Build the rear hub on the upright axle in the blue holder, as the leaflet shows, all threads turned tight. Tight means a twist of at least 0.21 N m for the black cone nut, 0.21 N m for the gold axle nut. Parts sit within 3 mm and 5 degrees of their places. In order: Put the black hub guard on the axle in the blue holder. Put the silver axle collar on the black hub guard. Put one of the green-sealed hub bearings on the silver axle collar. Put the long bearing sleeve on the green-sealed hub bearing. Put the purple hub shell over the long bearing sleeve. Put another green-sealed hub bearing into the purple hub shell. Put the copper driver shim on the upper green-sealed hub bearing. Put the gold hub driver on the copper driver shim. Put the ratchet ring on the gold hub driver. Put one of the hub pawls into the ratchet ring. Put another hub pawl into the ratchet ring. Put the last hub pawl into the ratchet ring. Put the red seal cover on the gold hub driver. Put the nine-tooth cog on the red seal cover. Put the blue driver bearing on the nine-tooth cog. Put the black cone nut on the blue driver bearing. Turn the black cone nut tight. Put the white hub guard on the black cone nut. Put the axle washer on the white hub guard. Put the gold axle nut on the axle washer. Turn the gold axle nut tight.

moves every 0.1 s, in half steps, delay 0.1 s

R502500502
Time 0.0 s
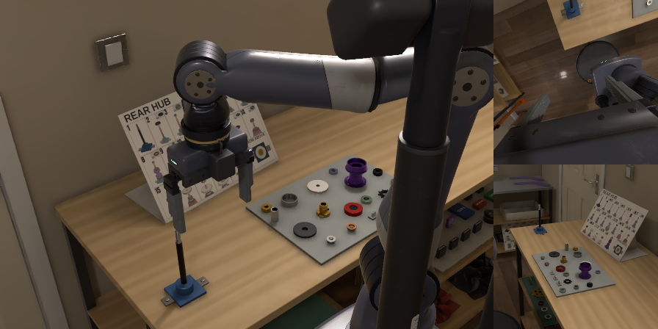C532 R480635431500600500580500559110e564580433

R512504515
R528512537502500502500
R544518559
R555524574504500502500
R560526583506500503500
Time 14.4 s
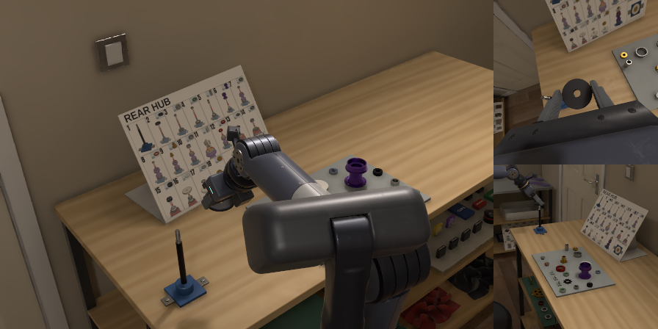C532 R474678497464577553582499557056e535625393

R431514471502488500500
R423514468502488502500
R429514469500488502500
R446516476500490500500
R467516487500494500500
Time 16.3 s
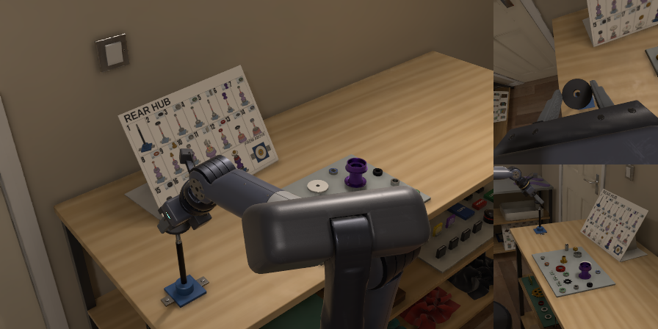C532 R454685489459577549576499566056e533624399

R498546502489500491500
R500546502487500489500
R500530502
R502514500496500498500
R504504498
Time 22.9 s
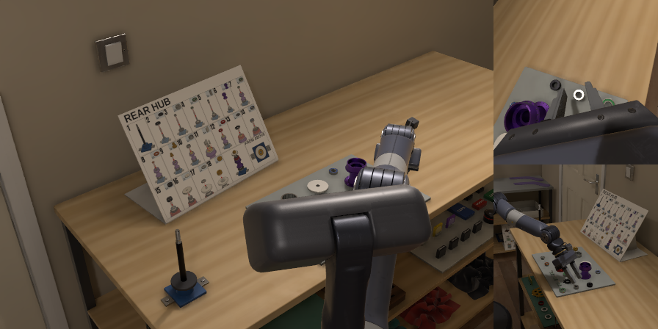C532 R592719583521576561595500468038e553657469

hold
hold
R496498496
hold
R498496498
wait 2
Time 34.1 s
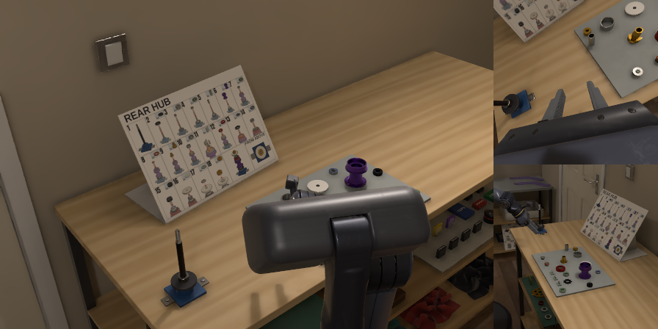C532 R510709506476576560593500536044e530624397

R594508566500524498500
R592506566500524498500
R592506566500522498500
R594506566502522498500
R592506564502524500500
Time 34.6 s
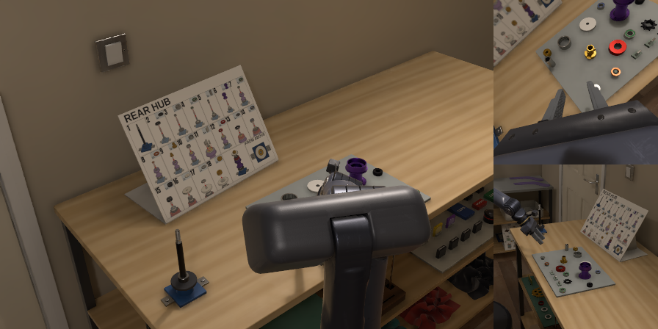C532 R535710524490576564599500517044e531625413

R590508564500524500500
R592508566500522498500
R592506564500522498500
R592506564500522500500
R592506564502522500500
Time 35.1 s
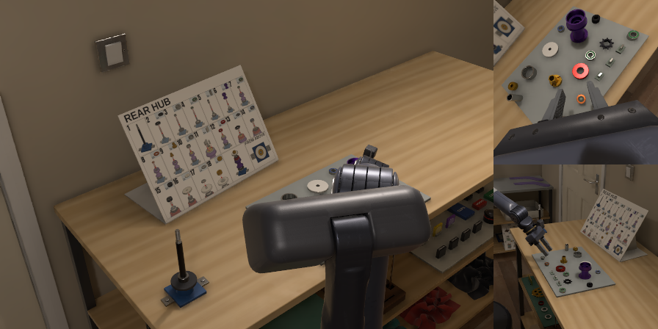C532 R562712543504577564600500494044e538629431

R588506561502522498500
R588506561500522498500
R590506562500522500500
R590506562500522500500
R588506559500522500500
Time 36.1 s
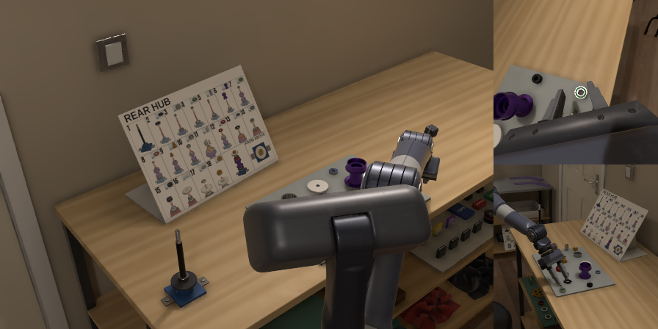C532 R601719570524577559592500462044e555650461

hold
hold
R498498500
R498502500
R500516498
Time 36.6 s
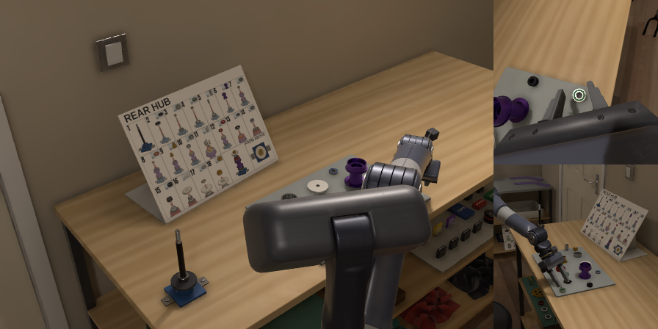C532 R602720570525576559592500461044e555650461

R500530498
R500532500
R498526498
R498516498
R500510498
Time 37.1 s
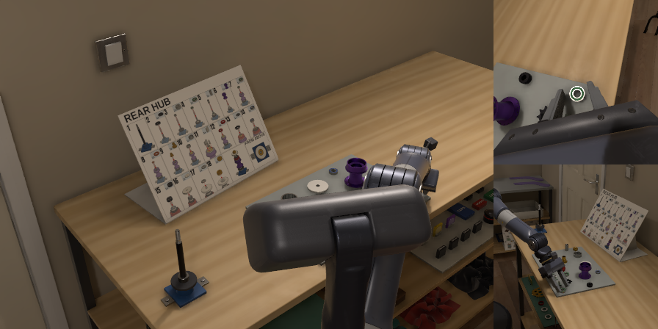C532 R602727570525576559592500461044e556652463

hold
hold
R498498500500500500460
R498498500500500500460
R498498498500500500460
R500498498
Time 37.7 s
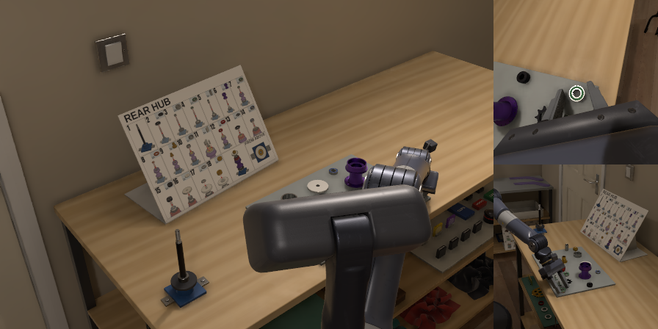C532 R602728570525576559592500461044e556652463

hold
hold
R500498498500500500462
hold
hold
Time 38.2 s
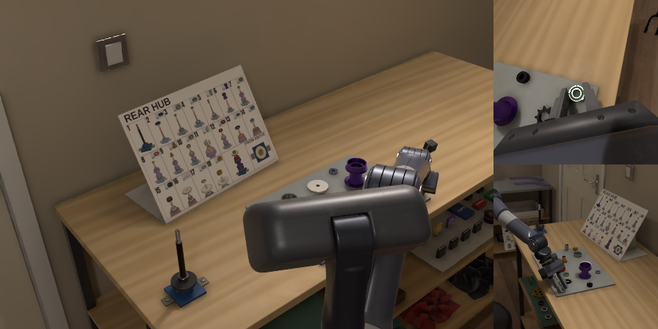C532 R602728570525576559592500461029e556652463

hold
hold
hold
R496498498
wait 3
R500476498
R494458495
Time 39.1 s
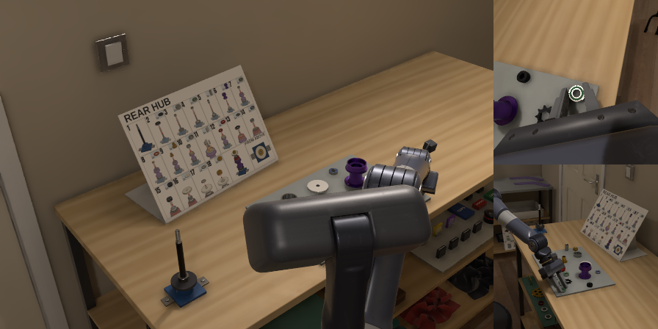C532 R602727570525577559592500461029e555652463

R468454481500494500500
R437464465500486500500
R420476456500482500500
R410490453500480500500
R407496450500480500500
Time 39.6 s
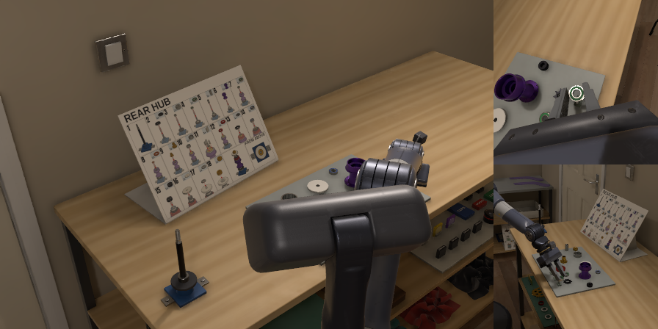C532 R588718563519576562596499471029e548641452

R407496448500480500500
R405496448498478502500
R405496448498478502500
R409496450500480500500
R407496448500480500500
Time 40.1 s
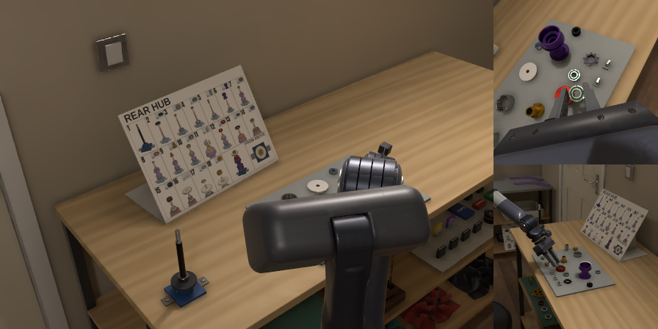C532 R559718547506576565600499492029e538632438

R407496448500478502500
R407494448500478502500
R407492450498480500500
R407490450498480500500
R409484450500480500500
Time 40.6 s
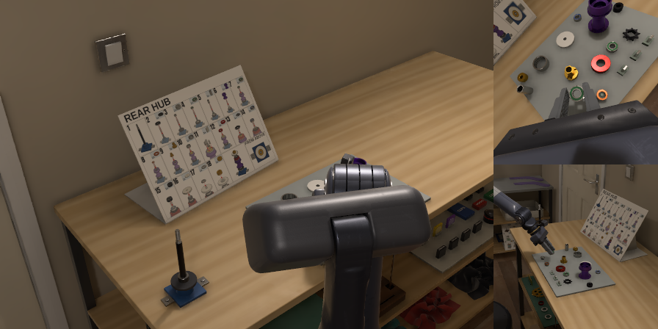C532 R536716535495577564600499509029e532627425

R409478450500478502500
R411474451500480502500
R411470451500480502500
R412462453500480500500
R414458453498480500500
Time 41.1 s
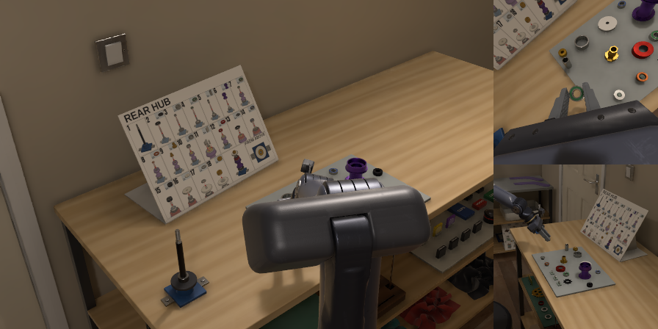C532 R511710521482576562596499528029e529624410

R416454455500482502500
R418450455500482502500
R420448456500482500500
R420446458500482500500
R420446458500482502500
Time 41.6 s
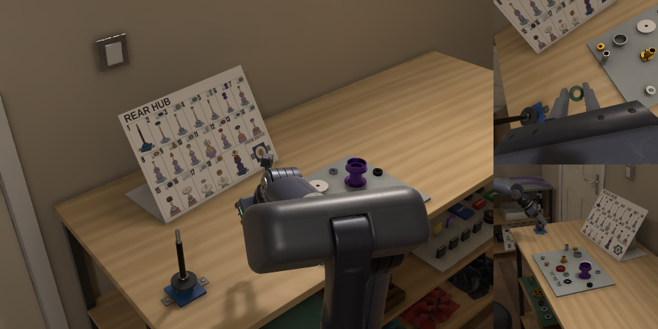C532 R486695507471576558589499545029e531624399

R420448458498482502500
R418448455500480500500
R416452453500480500500
R416462453500480502500
R416476455500480502500
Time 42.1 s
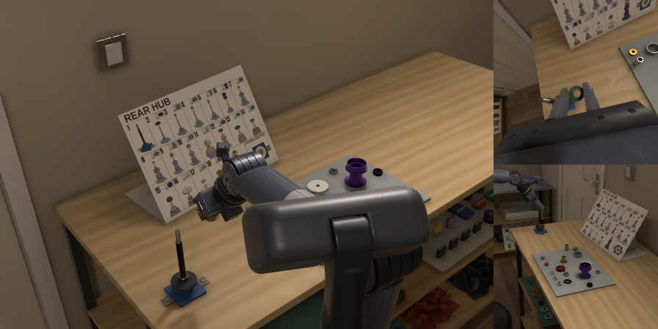C532 R464683495462576552580499560029e534624396

R431494463500484500500
R454508475498490500500
R477508488
hold
hold
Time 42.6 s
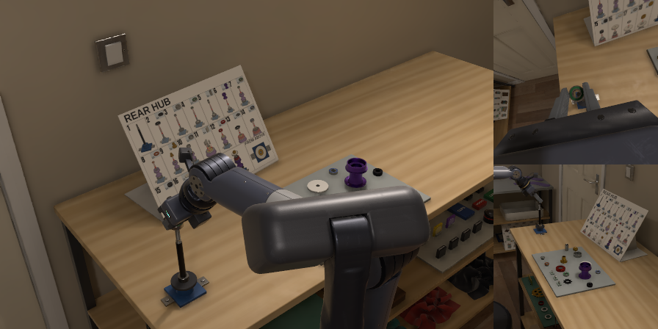C532 R453683489458577548575500567029e533624399

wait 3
R502500502
hold
R502500502
hold
hold
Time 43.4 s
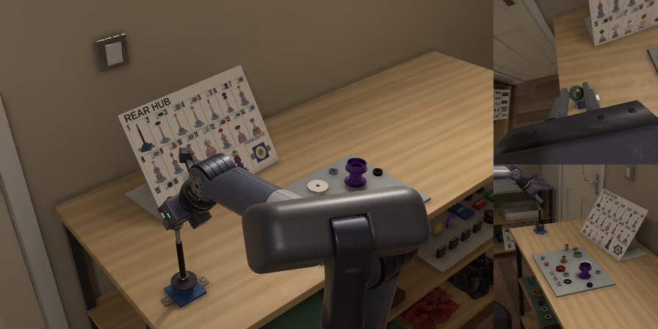C532 R453683489458577548575500567029e533624399

R502520500496500498500
R500542502491500493500
R500548504487500489500
R500544502487500489500
R500530500493500493500
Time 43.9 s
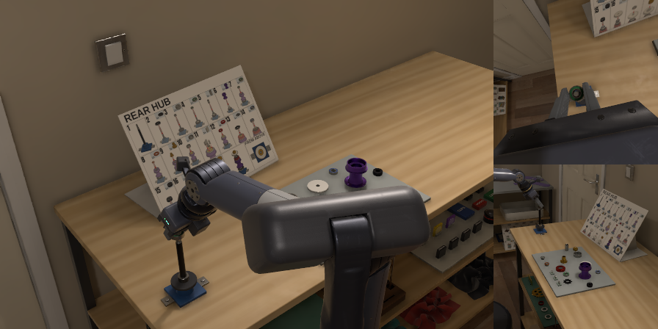C532 R453693490463583541575500567029e529624404

R500514500
R504504498
R504502496502500502500
R504504496509500509500
R502506498516500516500
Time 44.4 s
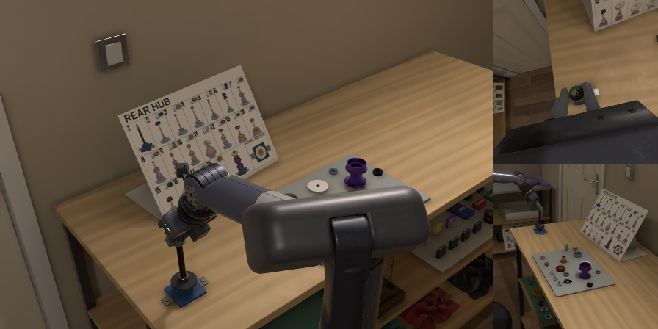C532 R453695489461582543575500567029e529624403

R502502500513500511500
hold
hold
R500520500
R500544500
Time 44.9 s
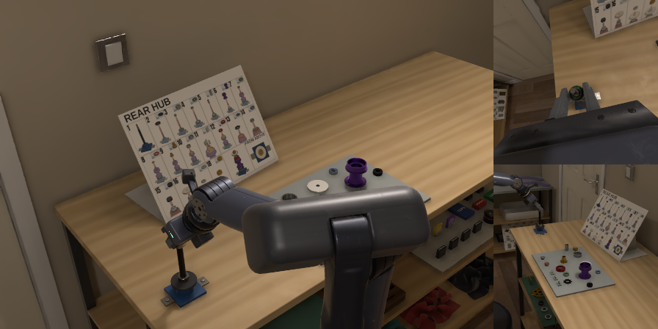C532 R453699489458577548575500567029e531624402

R500560500
R502568500
R502566500
R502558498
R502542498
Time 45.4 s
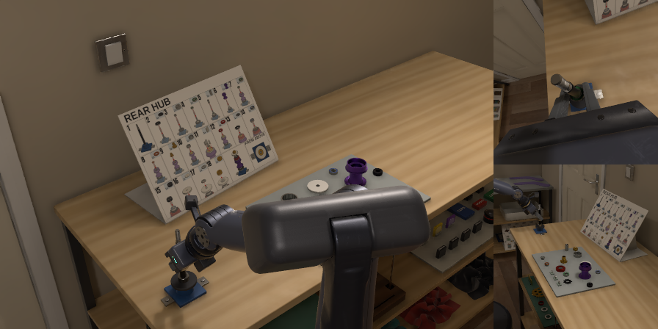C532 R453716489457577548575500567029e525624408

R500526500
R500510500
hold
hold
R502500500498500500511
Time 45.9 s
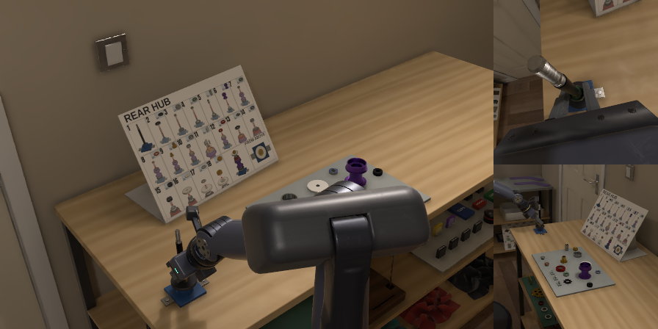C532 R453718489457577548575500567029e524624410

hold
R502500500500500500500
hold
R507492493
R518478478
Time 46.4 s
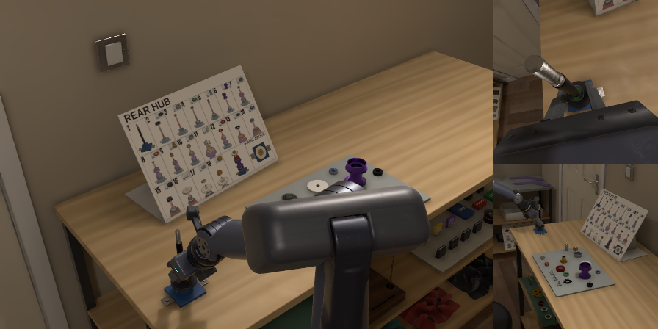C532 R454717489458577547575500567040e524624409

R534462463
R547446453
R557444470500504500494
R569456509500512500500
R569476549500518500500
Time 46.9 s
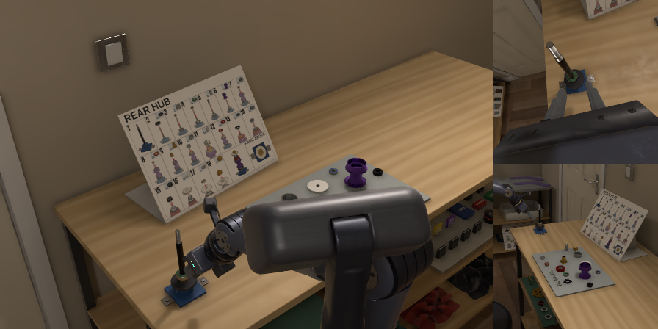C532 R467705482459577549577500564034e538625392

R562492579500520500500
R557502594500522498500
R554508596500522498500
R554508596500522500500
R554506596502522500500
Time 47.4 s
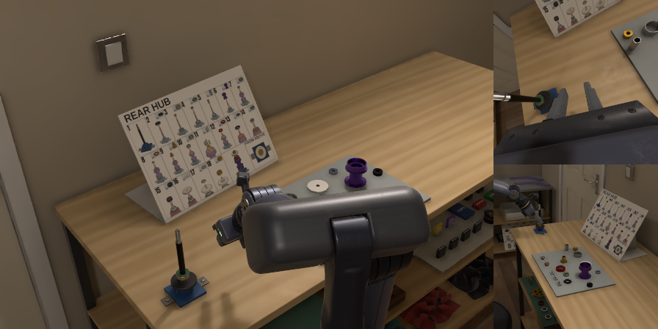C532 R484705508470577556589501546034e530624402

R554506596502522498500
R555508594502522498500
R557508594502524500500
R555508594500522500500
R553508592500522500500
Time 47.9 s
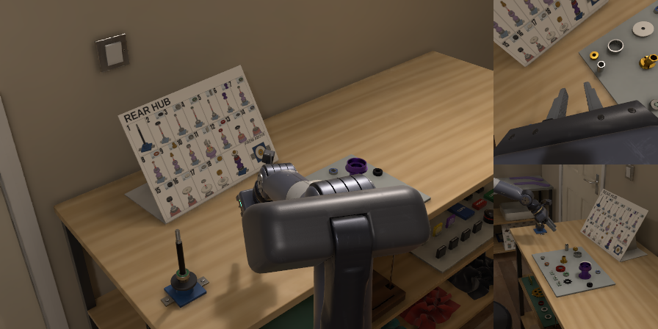C532 R497707530481577561596500529034e526626420

R553512592502522500500
R545520575502518498500
R528530545502510498500
R514528522502506500500
hold
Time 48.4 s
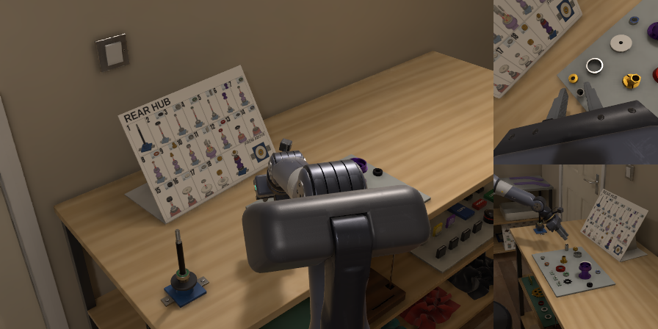C532 R507712547490576564599500516034e525630435

R502502500
hold
hold
R500520500
R500540500
R500542498
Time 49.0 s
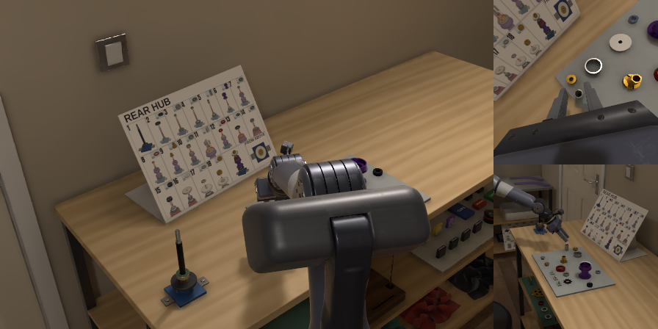C532 R507717547490576564599500516034e524631437

R500534498
R500524500
R500516498
R500506498
hold
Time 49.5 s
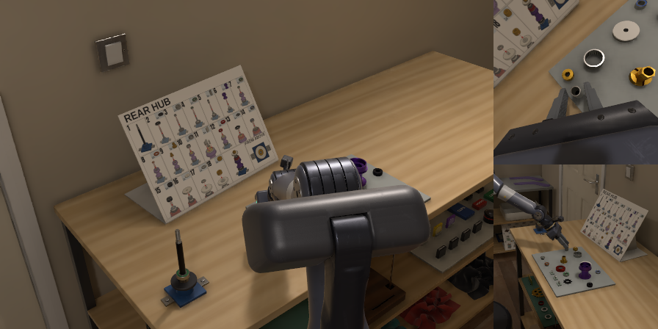C532 R507723547490576564599500516034e524632440

hold
R500498500500500500466
hold
R502500498
R502500498
hold
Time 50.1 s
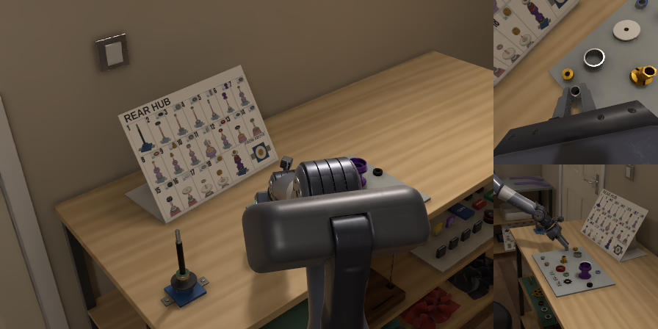C532 R507723547490576564599500516019e524632440

hold
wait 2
R500480500
R498460496
R486440482500496500500
R471430469500490500500
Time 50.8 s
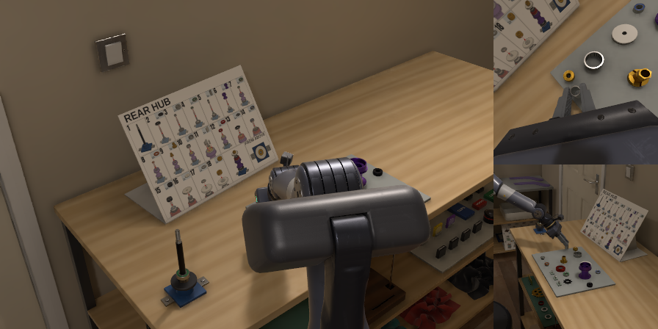C532 R507718546490576564599500516019e524630436

R459426454500486500500
R451432445500484500500
R448438442500484500500
R446438442500484500500
R446440440500482500500
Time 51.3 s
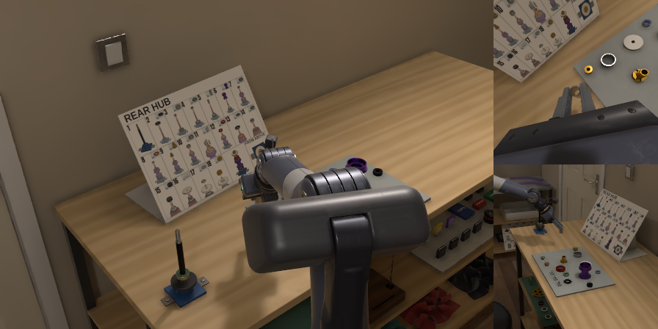C532 R493697531481576562595499531019e525625418

R444442438500482500500
R442446436500482502500
R442452436498482502500
R439460431498480500500
R435464429500480500500
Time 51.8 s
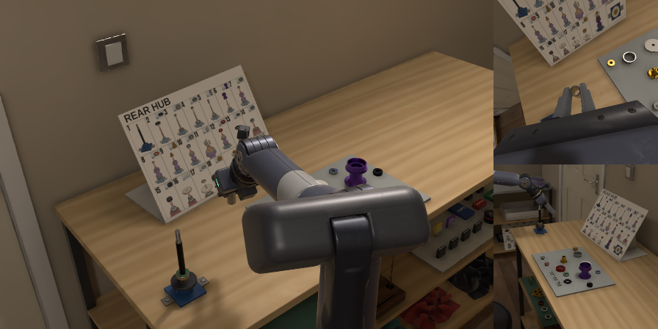C532 R476684513470576557588499547019e529624405

R435472429500480502500
R433478427500478502500
R433482425500478500500
R437486429500480500500
R451496445500484500500
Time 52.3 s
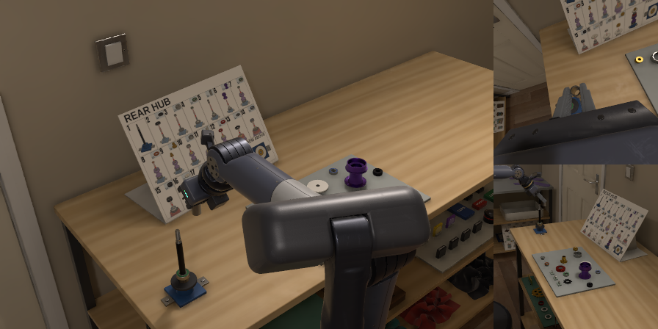C532 R460678495461576552579499561019e534624398

R468506462498490502500
R484506482498494502500
hold
hold
hold
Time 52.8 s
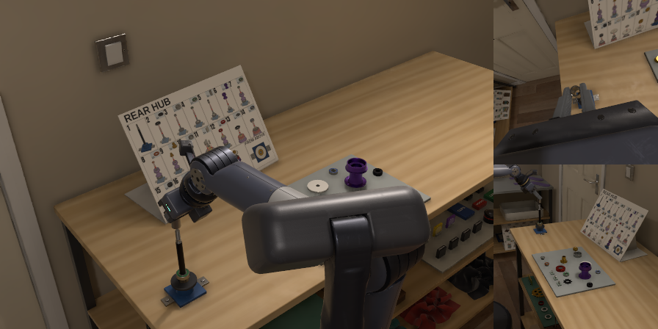C532 R454679488457576548575500567019e534624397

R502520502498500498500
R500540504496500496500
R500548504496500496500
R500544502496500496500
R500528502
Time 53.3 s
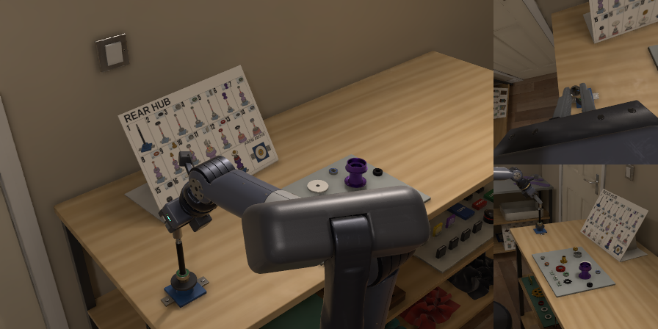C532 R454688489459579546574499567019e532624400

R500514500
R502504498
R504502496
R504506496502500504500
R502506498507500507500
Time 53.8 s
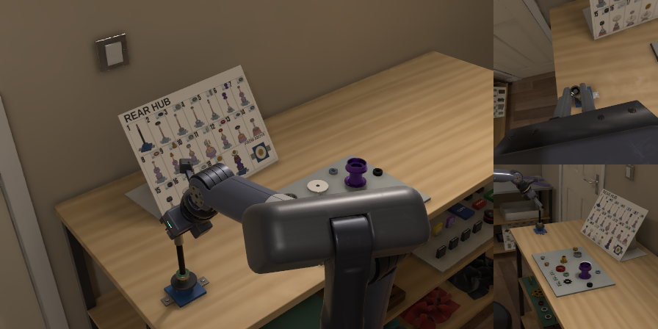C532 R454691489458577547575500567019e532624400

hold
hold
hold
R500528500
R500558502
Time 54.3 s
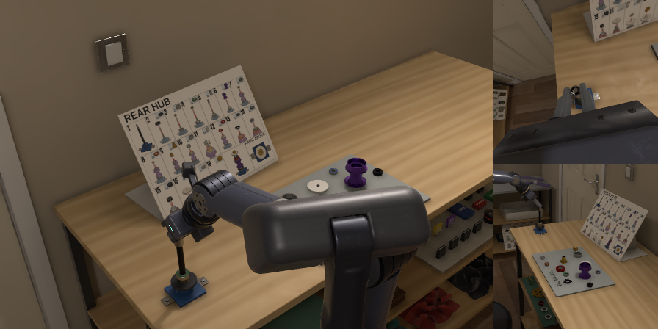C532 R454695489457576549575499567019e532624400

R500576502
R502578500
R502562500
R500536500
R500518500
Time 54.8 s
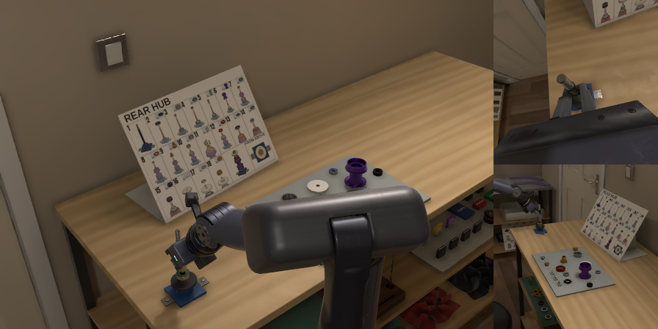C532 R454710489457576549574499567019e527624405

hold
hold
R502500500500500500511
hold
hold
hold
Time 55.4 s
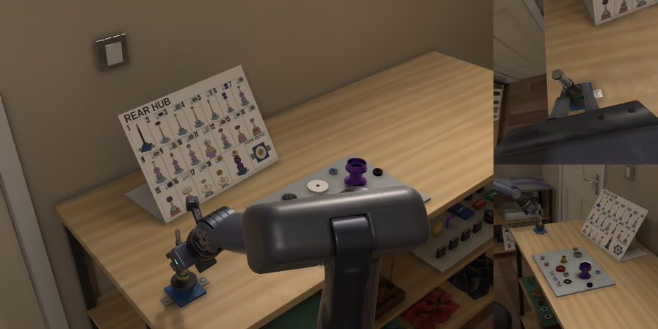C532 R454711489457576549575499567030e527624406

R502496496
R514484485
R527470469
R541454454
R548442447
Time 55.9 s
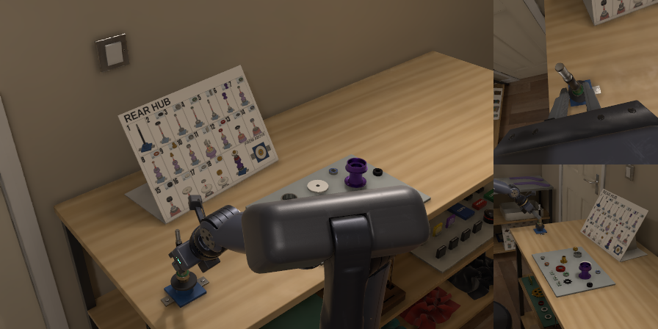C532 R458706484457576549575499567030e535624397

R545446452
R532460465
R518480482
hold
hold
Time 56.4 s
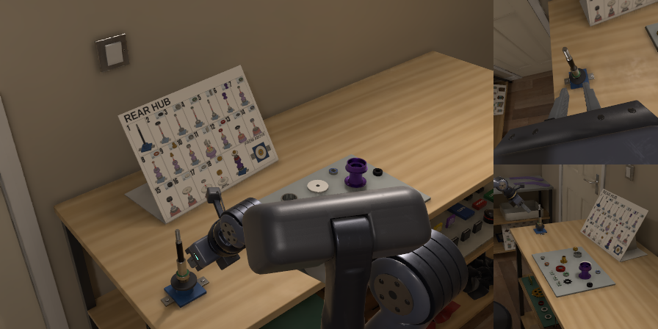C532 R466696474457576549575499567030e545627386

hold
R500498500
R500490500e500490500
R500476500e500476500
R500462502e500464500
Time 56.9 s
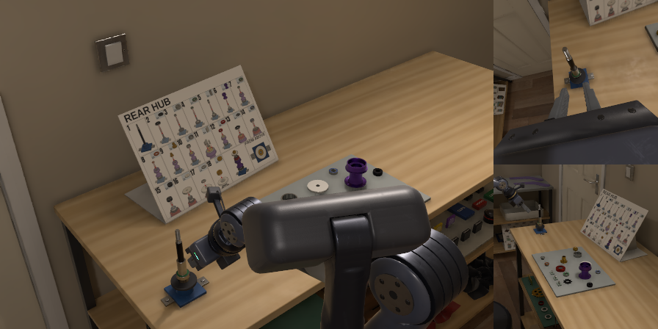C532 R466693474457576549575499567030e545624386

R502452502e502460498
R502448500e502460498
R500452500e502460498
R500462500e500460502
R500464502e498460502
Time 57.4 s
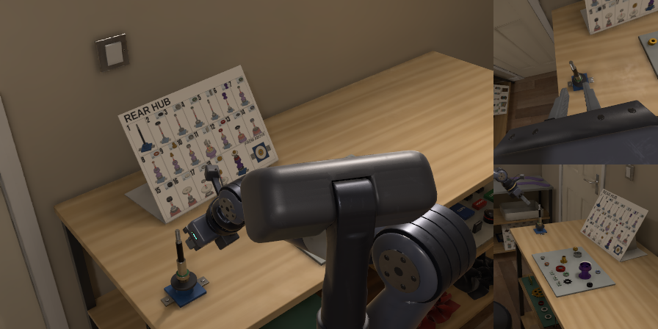C532 R466682474457576549575499567030e545613385

R500462502e500460500
R502464500e500460500
R502476500e498460502
hold
hold
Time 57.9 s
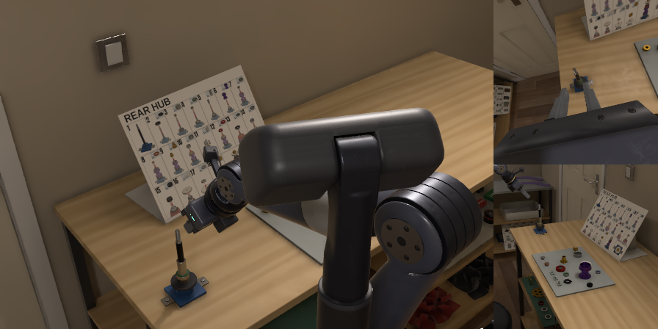C532 R466673475457576549575499567030e545604386

R500498500
hold
hold
R518510524494506495537
R537522550489512491500
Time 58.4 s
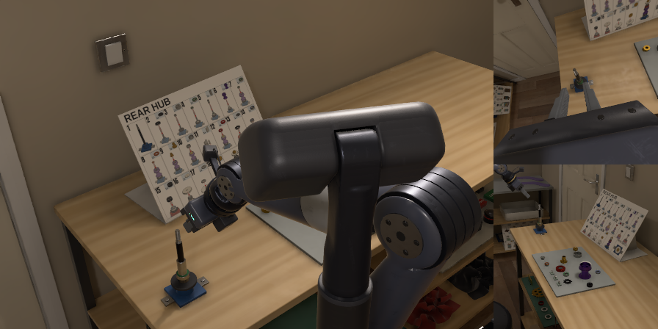C532 R467674475458576549575499566030e543604387

R549530569483518488500
R558536578479520486500
R562538583479522486500
R562538585479522486500
R560536583479522486500
